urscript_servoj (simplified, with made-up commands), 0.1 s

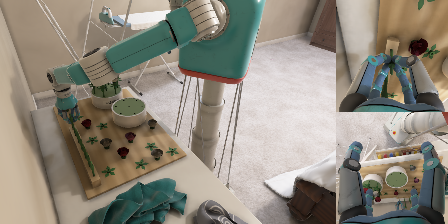R joints 84 30 -73 136 87 -90 32, 223 -63 343, 0 1 -100, 0 100 1, 126, tips 0 -73 123, 72 0 123, 0 72 123, -72 0 123. L joints 53 42 -68 54 -103 68 -48, 534 355 100, -1 0 -100, 34 -94 0, 7, tips 0 10 123, 10 0 123, 0 -10 123, -10 0 123. Torso joints 634. Base. Camera -130 948 723, 28 -77 -58, -93 -37 4
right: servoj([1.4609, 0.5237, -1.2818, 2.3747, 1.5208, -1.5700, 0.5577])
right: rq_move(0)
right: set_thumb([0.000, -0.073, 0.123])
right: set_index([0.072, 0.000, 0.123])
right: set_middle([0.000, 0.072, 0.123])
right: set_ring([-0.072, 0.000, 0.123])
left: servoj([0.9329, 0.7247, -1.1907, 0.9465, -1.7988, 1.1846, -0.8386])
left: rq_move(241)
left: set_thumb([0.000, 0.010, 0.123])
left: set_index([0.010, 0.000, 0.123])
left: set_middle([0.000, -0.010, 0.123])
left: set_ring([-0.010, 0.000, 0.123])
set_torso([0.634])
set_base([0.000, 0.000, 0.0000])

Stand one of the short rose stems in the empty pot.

left: servoj([0.9451, 0.7592, -1.1874, 1.0082, -1.7953, 1.2113, -0.8084])
left: rq_move(255)
left: set_thumb([0.000, 0.000, 0.117])
left: set_index([-0.005, 0.000, 0.114])
left: set_middle([0.000, 0.006, 0.114])
left: set_ring([0.005, 0.000, 0.114])
